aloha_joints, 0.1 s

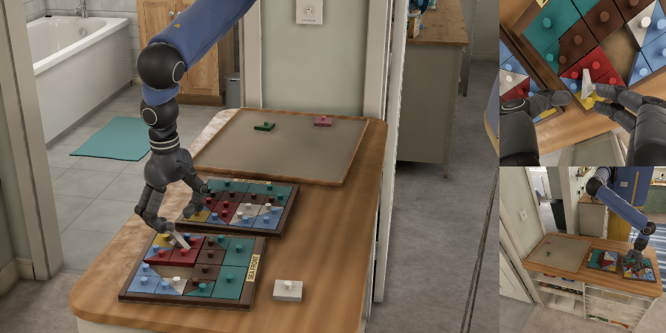R joints 95 8 -117 79 -70 12 111, 804 27 73, -6 -6 -100, 64 77 -8, 36, tips 0 -30 159, 15 29 160, -15 29 160. Torso joints 824. Base. Camera 439 1244 777, 15 -90 -42, -99 -16 -2
[1.652, 0.131, -2.049, 1.375, -1.217, 0.202, 1.941, 0.24, 0.000, -0.030, 0.159, 0.015, 0.029, 0.160, -0.015, 0.029, 0.160, 0.824, 0.000, 0.000, 0.000]

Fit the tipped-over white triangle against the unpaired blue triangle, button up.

[1.626, 0.124, -2.056, 1.357, -1.204, 0.186, 1.935, 0.24, 0.000, -0.031, 0.159, 0.015, 0.029, 0.161, -0.015, 0.029, 0.160, 0.832, 0.000, 0.000, 0.000]
